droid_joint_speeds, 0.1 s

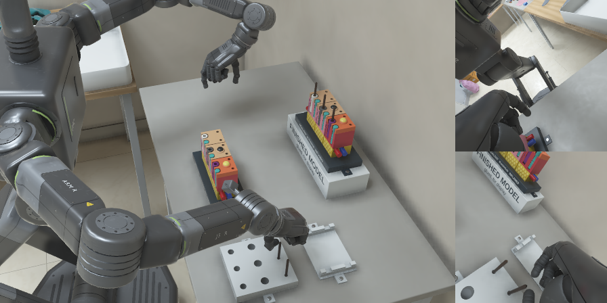R joints 103 54 -120 93 91 -31 7, 548 -261 92, -1 1 -100, 85 53 0, 9, tips 17 30 107, 18 64 108, 6 43 74, -10 40 66, -22 39 60. L joints 102 38 -102 77 128 -110 -127, 439 229 204, 0 -1 -100, 98 19 -1, 49, tips 15 -3 124, 15 -90 125, 6 -44 74, -10 -41 66, -21 -39 59. Torso joints 278. Base. Camera 381 -965 1037, 5 73 -68, 100 -7 -1

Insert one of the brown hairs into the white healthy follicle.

[-0.14, -0.04, 0.00, -0.07, -0.07, 0.11, 0.02, 0.97, 0.000, 0.000, 0.000, 0.000, 0.000, 0.000, 0.000, 0.000, 0.000, 0.000, 0.000, 0.000, 0.000, 0.000, 0.000, 0.00, 0.00, 0.00, 0.00, 0.00, 0.00, 0.00, 0.49, 0.000, 0.000, 0.000, 0.000, 0.000, 0.000, 0.000, 0.000, 0.000, 0.000, 0.000, 0.000, 0.000, 0.000, 0.000, 0.000, 0.000, 0.000, 0.00]
